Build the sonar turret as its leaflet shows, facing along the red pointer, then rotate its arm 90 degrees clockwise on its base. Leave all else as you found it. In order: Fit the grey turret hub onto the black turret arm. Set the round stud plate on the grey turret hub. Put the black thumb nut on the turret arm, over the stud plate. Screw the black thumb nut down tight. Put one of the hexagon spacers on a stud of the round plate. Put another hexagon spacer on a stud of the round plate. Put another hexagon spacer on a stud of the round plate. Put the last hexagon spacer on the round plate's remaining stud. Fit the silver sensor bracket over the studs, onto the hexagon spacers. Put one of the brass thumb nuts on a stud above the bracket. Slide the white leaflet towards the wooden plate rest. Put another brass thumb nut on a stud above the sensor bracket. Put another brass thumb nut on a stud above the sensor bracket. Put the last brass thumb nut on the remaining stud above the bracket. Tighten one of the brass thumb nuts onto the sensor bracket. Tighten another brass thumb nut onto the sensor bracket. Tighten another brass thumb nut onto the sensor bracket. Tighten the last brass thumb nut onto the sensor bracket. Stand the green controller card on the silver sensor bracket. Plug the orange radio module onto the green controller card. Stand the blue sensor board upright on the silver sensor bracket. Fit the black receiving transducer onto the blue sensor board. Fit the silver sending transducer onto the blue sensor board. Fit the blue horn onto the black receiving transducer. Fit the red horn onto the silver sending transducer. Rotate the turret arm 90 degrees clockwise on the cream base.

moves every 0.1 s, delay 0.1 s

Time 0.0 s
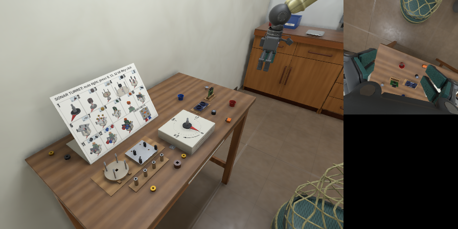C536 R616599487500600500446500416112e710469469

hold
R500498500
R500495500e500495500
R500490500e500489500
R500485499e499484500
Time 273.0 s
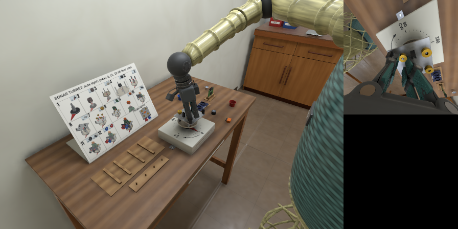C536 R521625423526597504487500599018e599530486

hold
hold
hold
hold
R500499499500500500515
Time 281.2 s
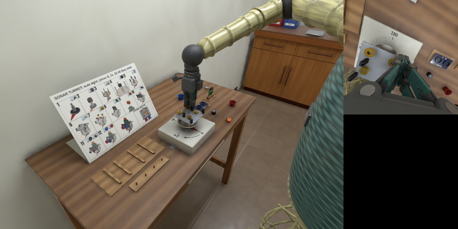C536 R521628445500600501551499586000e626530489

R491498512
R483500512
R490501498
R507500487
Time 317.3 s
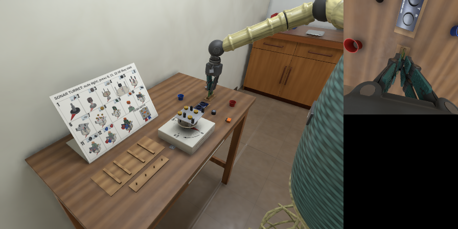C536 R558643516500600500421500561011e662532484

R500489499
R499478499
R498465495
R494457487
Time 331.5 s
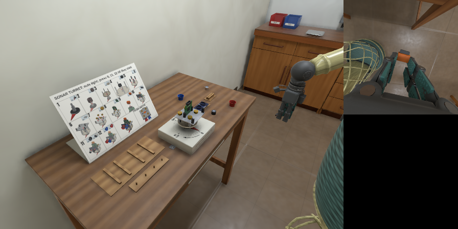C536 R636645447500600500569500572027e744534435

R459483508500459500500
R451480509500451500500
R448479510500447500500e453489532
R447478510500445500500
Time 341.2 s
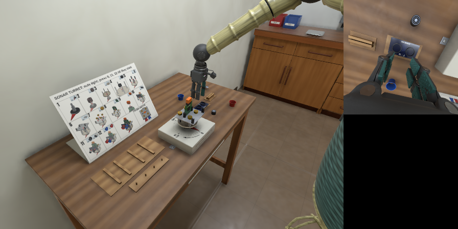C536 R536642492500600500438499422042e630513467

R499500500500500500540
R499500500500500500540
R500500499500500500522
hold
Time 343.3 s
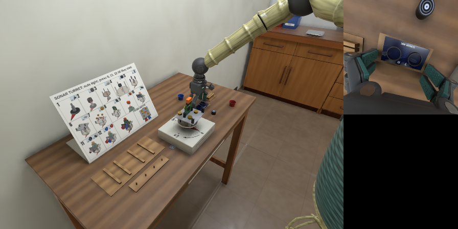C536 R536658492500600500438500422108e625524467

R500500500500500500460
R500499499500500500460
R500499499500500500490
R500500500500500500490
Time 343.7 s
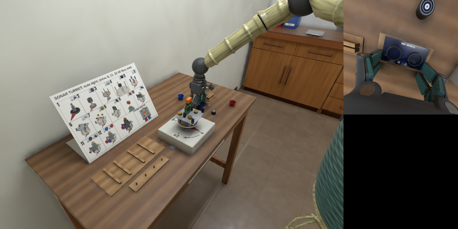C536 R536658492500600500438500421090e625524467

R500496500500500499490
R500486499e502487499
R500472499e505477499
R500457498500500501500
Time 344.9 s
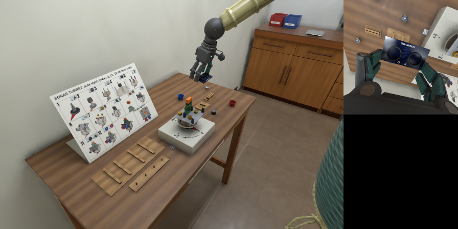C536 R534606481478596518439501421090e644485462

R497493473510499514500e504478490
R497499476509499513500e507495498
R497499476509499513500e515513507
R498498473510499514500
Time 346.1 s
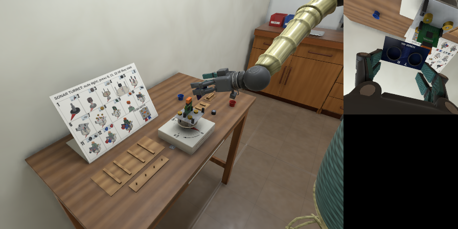C536 R529599438423532555442500418090e657516470

R496513462515500522500
R498520476510500515500
R500523490e488533497
R501520499
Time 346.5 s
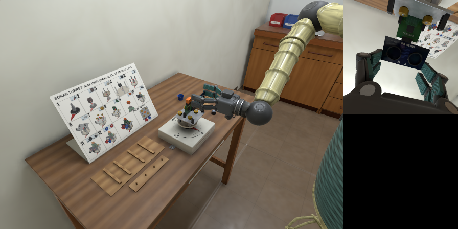C536 R528604425418500557443499418090e643540470

R501514500
R499509500
R499506499
R500504500
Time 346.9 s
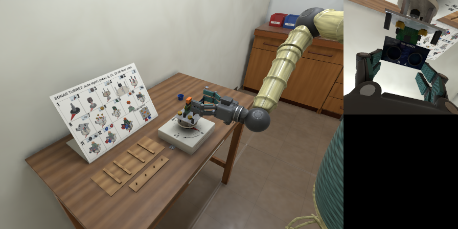C536 R528610425418500557443500418090e641546469

R501503500
R500502500
hold
hold
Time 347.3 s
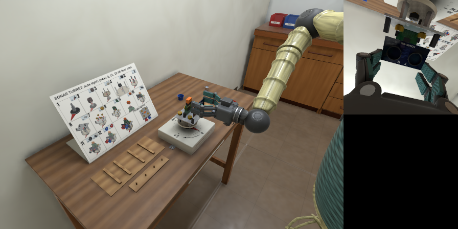C536 R528611425418500557443500418090e641546469

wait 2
R500500499501500500500
R500501499504500499500
R500502499505500498500
R500503499
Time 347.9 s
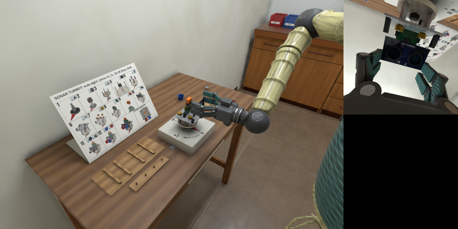C536 R528611424418499557443502418090e640546469

R499504499
hold
R499501499
hold
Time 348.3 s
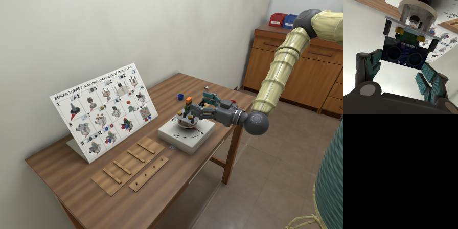C536 R528613424418499557443505418090e639547469

R499501499
R500502499499500501500
R500504500498500501500
R501505501497500502500
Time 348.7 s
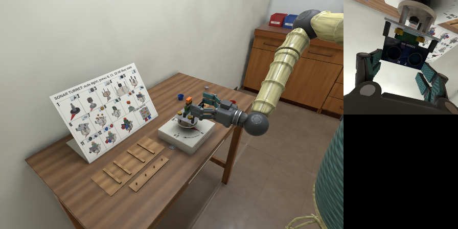C536 R528613424418499557443504418090e639547469

R501505501497500502500
R501505501
R500505501
R500505500
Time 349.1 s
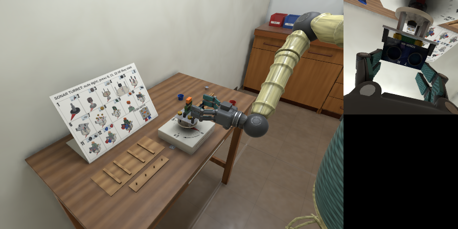C536 R528616425418499557443500418090e640549469

R500505499
R500506500
R500505500
R500504500
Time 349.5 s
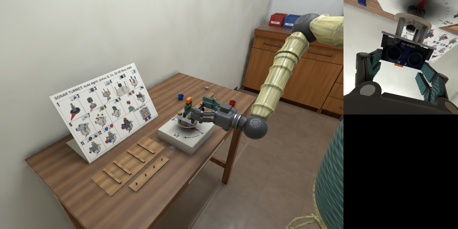C536 R528618425418499557443500418090e639551468

R500504499
R499505499e502505500
hold
R500500500e498497500
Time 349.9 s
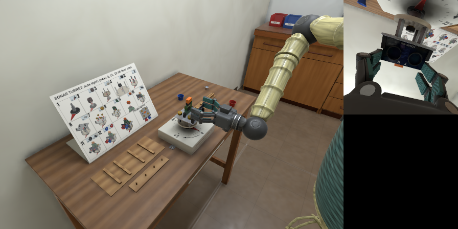C536 R528618425418498557443500418090e639552468

hold
hold
hold
hold
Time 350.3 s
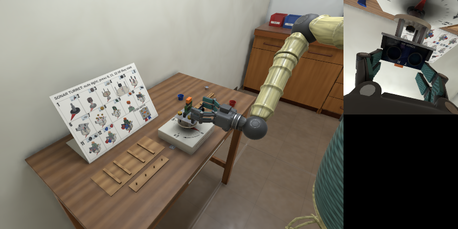C536 R528618425418499557443500418090e639551468

hold
R500500500500500500515
hold
hold
R499500499
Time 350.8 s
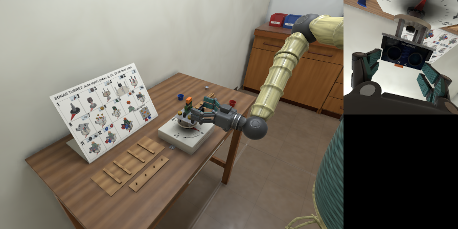C536 R528618425418499557443500418105e639551468

R504500496
R512499491
R516488491498500499500
R514469497495502498500
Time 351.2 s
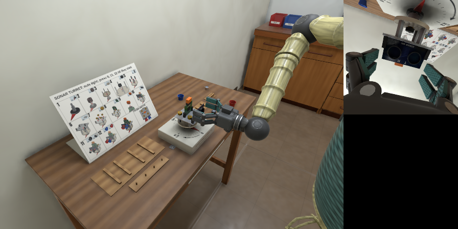C536 R530618423418499557443500418106e640551468

R511467510489507495500e524475505
R511484524479513491500e531480504
R514499533472517489500e534482503
R515506535469519489500e532483502
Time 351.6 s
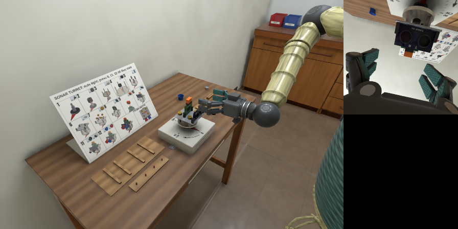C536 R536608427425516564434490425106e650543470

R515508534469520490500
R515509533469521491500
R514508532469523492500
R514508532469524493500e519492498
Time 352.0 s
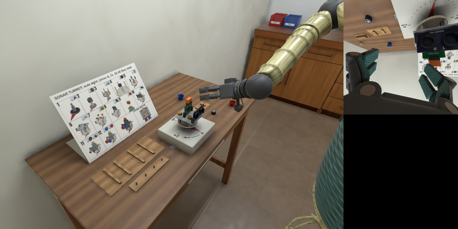C536 R543612442450556566414473457106e662536470

R514509532470525493500e519495499
R514509533470526493500
R513508533470527494500
R514508533470528495500e512504498
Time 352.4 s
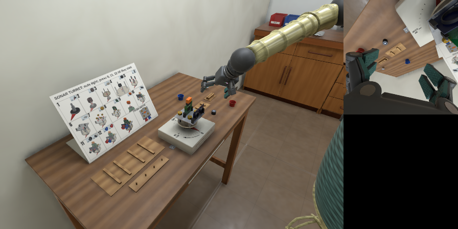C536 R549615456478586547404473505106e670533470

R514515531471528495500e509511499
R513528528473526495500e504518499
R510540522480520496500
R505546514489512498500
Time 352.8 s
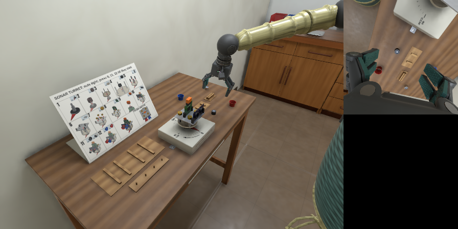C536 R555623470497599511415492552106e673537469

R503545504495505499500
R501531500
R501517500
R500507499501500500500
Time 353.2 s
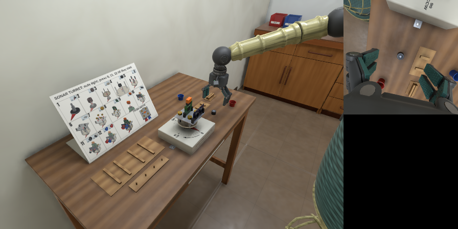C536 R556640474500600500421500562106e671545469

R500502499
R500500499
hold
R500504499500500500460
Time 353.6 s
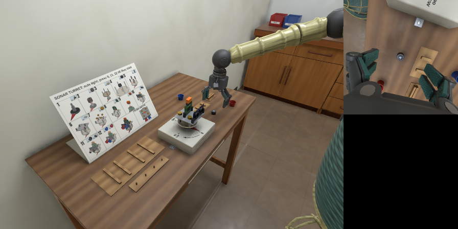C536 R557642474500600500421500562106e670545469

R500513499500500500460e500509499
R500521499500500500460
R500525499500500500460
R499524499500500500471
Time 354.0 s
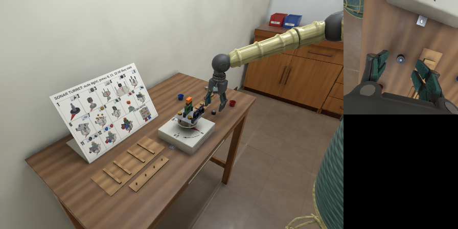C536 R557648474500600500421500562065e670548469

R499519498
R500511499
R500504500
hold
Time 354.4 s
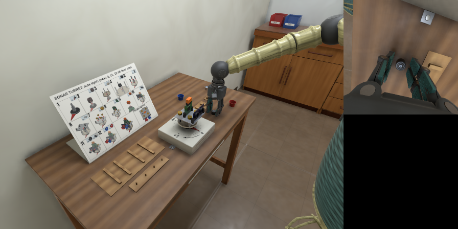C536 R557656473500600500421500562042e668552468

hold
R500499500500500500460
R500499500500500500460
R500500499500500500460
R500500499
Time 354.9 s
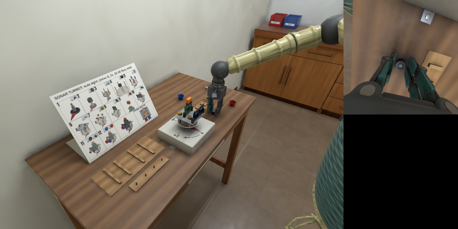C536 R557655473500600500421500562022e668552468

R500498500
R500490500501500500500
R499480498503500501500e508494500
R495473493512500504500
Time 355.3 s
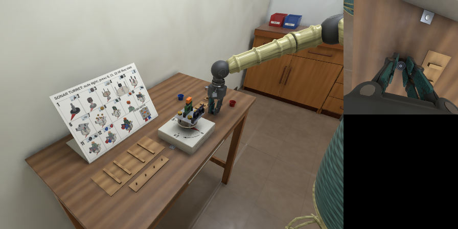C536 R557654473500600500421500562021e668551468

R492470488521499508500
R490469486527499512500
R489469485528499515500e512497499
R489470484528498519500e514507497
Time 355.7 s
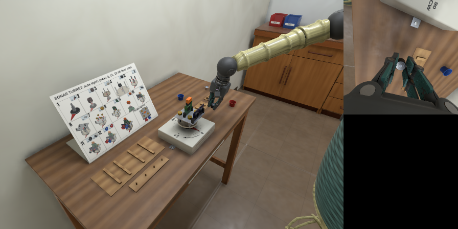C536 R554642470489596527422475558021e673546469

R489470484526497522500e517514495
R491472481523496524500
R494476477520495526500
R499484469517494526500
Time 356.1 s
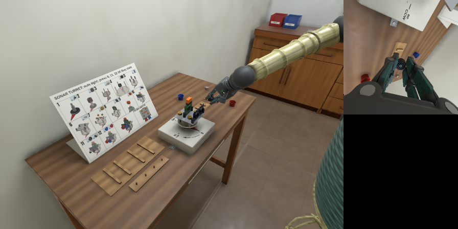C536 R550629462462572559435434538021e679550467

R504492461514493526500e526535487
R506498455512492525500e522541484
R504501450511492526500
R500502448510492525500
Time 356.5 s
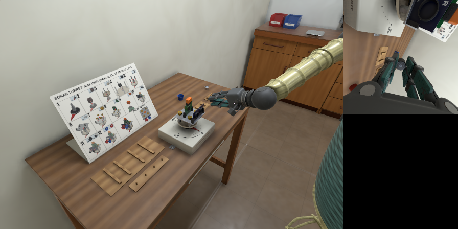C536 R551623444433534565466407514021e690568460

R491504451508492522500
R482504459506493518500
R480505471504495512500e479530493
R482504482502497508500
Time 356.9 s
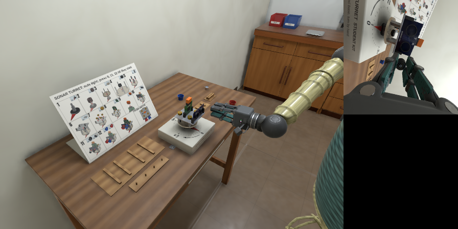C536 R547624427421508561492400502021e685580457

R487502492501498504500
R490501498501499502500
R493501502
R495500502
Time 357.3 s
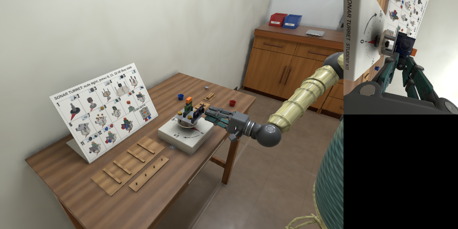C536 R540625422419499558500400500021e679586456

R497499501
R498500501
hold
R499500500
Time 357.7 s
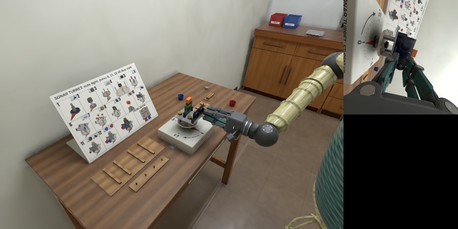C536 R539625423419499558500400500021e678586456

hold
hold
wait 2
R499499500499500500500
R498499501
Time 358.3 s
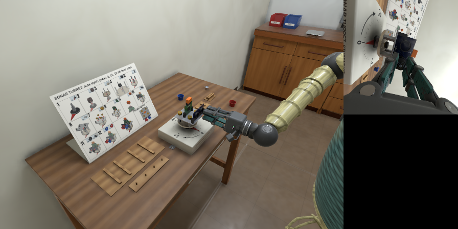C536 R539625423419500558500400500021e678586456

R497500502
R496500503
R497500503
R498500502
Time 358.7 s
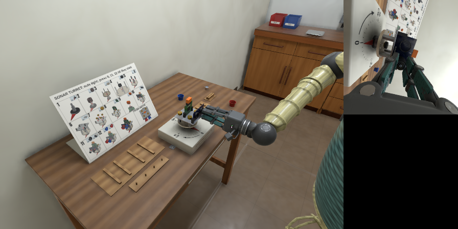C536 R538625424419500558500400500021e677585456

R499500500
R498500499
hold
R499499500
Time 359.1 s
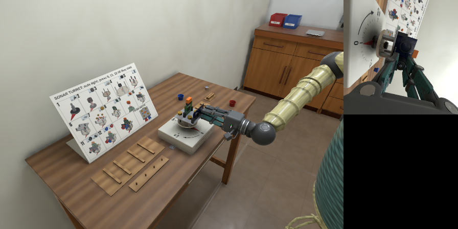C536 R537625424419500558500400500021e677585457

R499499501
R498500502
R497500502
R496500502
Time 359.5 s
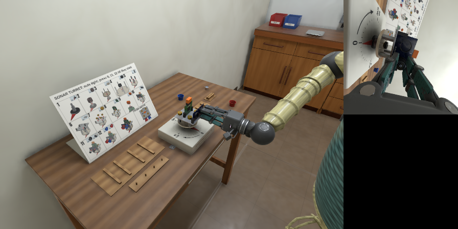C536 R537625425419500558500400500021e677585457

R496500502
hold
hold
R499500500
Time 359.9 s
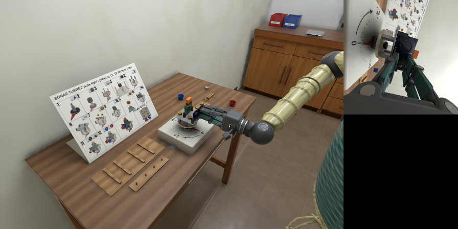C536 R536625425419500558500400500021e676585457

hold
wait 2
R500500500
hold
hold
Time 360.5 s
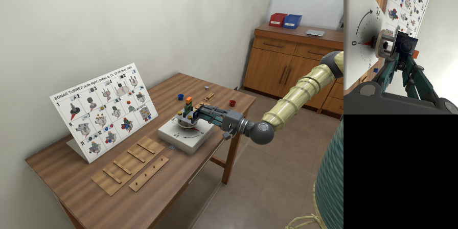C536 R536625425419500558500400500021e676585457

hold
R499500500500500500514
R499500500500500500513
hold
hold
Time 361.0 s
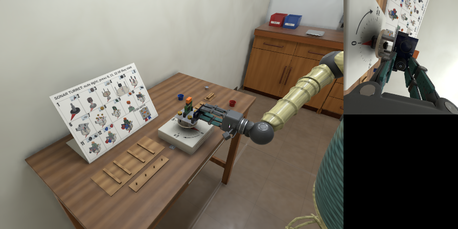C536 R536625425418500558500400500035e676585457

R501499499
R506500495
R514500491500500499500
R525499502499501496500
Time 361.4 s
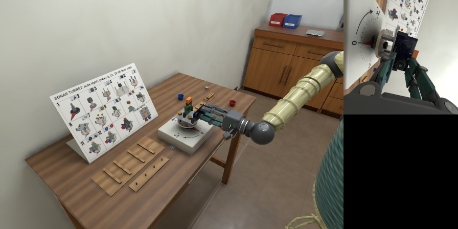C536 R538625424419500558500400500034e678585457

R534498519497503493500
R528497541495505490500e538468503
R515497557494506487500e528464505
R500498565493507486500e513463509
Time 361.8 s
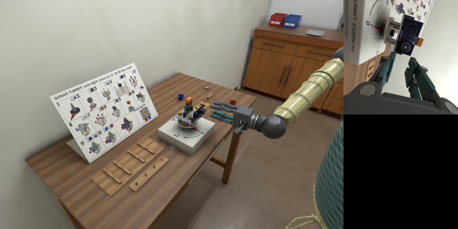C536 R550624435422513562489401506034e692572458

R492500565491507485500e500465511
R492503565489508483500e494465512
R498507566487509481500e491465511
R503510564484510480500
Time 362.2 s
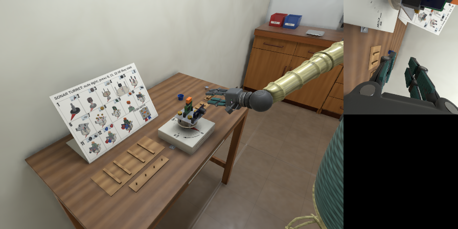C536 R548625461433535566471406519034e692561461

R506512561483511479500
R507512559481510479500
R507512558480509481500e478469509
R507512559479509483500e480486506
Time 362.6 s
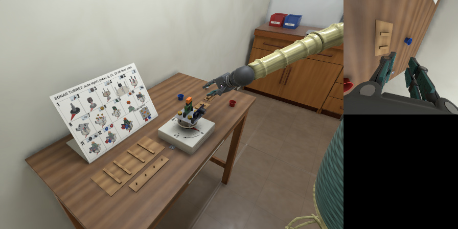C536 R550630488457567561450426546034e685546466

R508513560478509483500e476497505
R508513559477508485500e467497506
R507512556477508488500e464500505
R506511552477507490500e459503504
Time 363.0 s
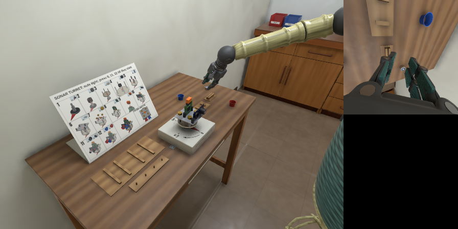C536 R554636515482590539444458571034e674542469

R505511546479506492500e454504503
R504509542482505494500e453509501
R504507534486505495500e460513498
R503504525490504496500
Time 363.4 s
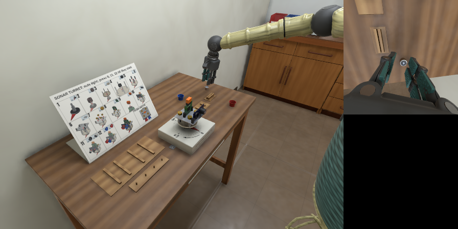C536 R556641538497600506448493585034e651546470

R502502513495502497500
hold
R501500500
R500499500
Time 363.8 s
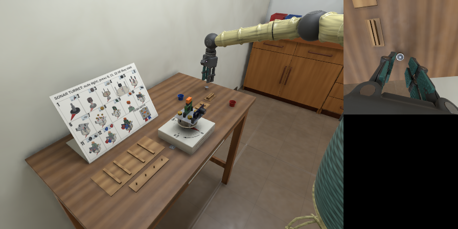C536 R557642543500600499451501587034e645548469

R499500500501500500508
R499506499
R500514497
R500521496
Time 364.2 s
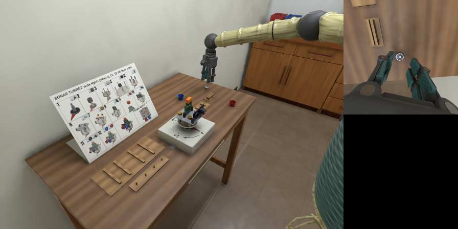C536 R557643543500600500451500587042e645549469

R499525497
R499523499
R499517500
R500509499
